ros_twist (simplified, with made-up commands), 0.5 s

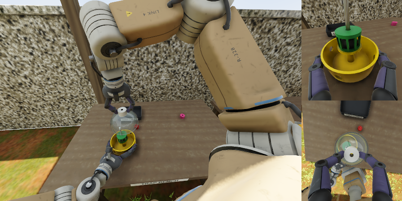R 424 -183 254, 18 -10 -98, -50 -87 0, 32, tips 0 -25 146, 0 23 146. L 425 -152 37, 55 -78 -29, -82 -58 0, 126, tips 0 67 147, 0 -75 146. Base. Head -41 35. Camera 92 -58 542, 62 -54 -57, -66 -75 0

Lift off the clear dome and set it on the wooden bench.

right_twist: {linear: {x: -0.071, y: -0.181, z: -0.067}, angular: {x: 0.00, y: -0.01, z: 0.00}}
right_gripper: {position: 0.017}
right_thumb: {thumb_x: 0.000, thumb_y: 0.000, thumb_z: 0.000}
right_index: {index_x: 0.000, index_y: 0.000, index_z: 0.000}
left_twist: {linear: {x: 0.000, y: -0.002, z: 0.000}, angular: {x: 0.00, y: 0.00, z: 0.00}}
left_gripper: {position: 0.111}
left_thumb: {thumb_x: 0.000, thumb_y: 0.000, thumb_z: 0.000}
left_index: {index_x: 0.000, index_y: 0.000, index_z: 0.000}
cmd_vel: {linear: {x: 0.000, y: 0.000}, angular: {z: 0.000}}
head: {pan: 0.00, tilt: 0.00}
